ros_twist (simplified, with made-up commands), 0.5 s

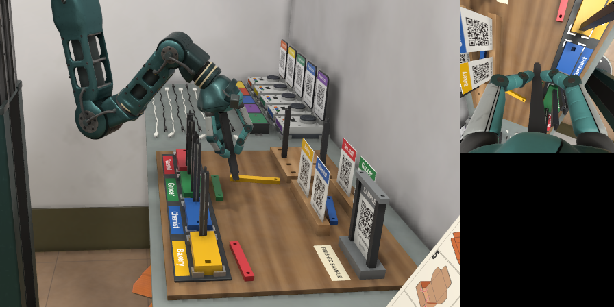R 411 -177 181, 23 -11 -97, -93 28 -25, 12, tips 0 -15 152, 13 7 152, -11 6 151. Base. Camera 202 -1348 633, 16 92 -36, 99 -16 5

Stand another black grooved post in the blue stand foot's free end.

twist: {linear: {x: -0.124, y: -0.109, z: -0.088}, angular: {x: 0.23, y: 0.35, z: -0.44}}
gripper: {position: 0.000}
thumb: {thumb_x: 0.000, thumb_y: 0.000, thumb_z: 0.000}
index: {index_x: 0.002, index_y: -0.002, index_z: 0.000}
middle: {middle_x: 0.000, middle_y: 0.000, middle_z: 0.000}
cmd_vel: {linear: {x: 0.000, y: 0.000}, angular: {z: 0.000}}
